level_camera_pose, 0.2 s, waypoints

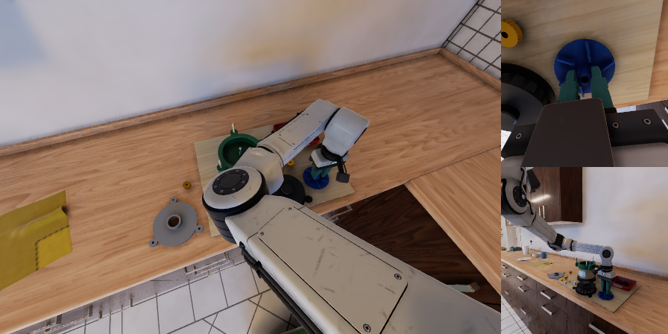R 234 559 314, 0 100 0, 97 0 26, 21. Base. Head -14 59. Camera 600, 0 86 52, 100 0 0
R559640328500600500597500526021 B500500500 E500500

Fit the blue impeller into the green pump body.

R558634328500600500597500526000
